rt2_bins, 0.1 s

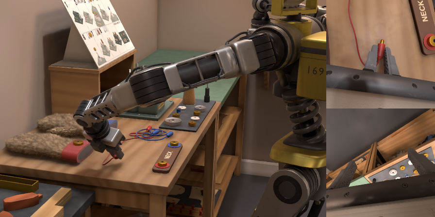R 301 -355 1042, 0 0 -100, 0 100 0, 110. L 448 291 839, 2 -63 -77, -100 -1 -2, 14. Base. Camera -531 1481 1453, 54 -79 -29, -82 -57 2

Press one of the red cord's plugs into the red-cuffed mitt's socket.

0 128 128 128 128 128 128 0 134 128 144 147 124 124 255 128 128 128
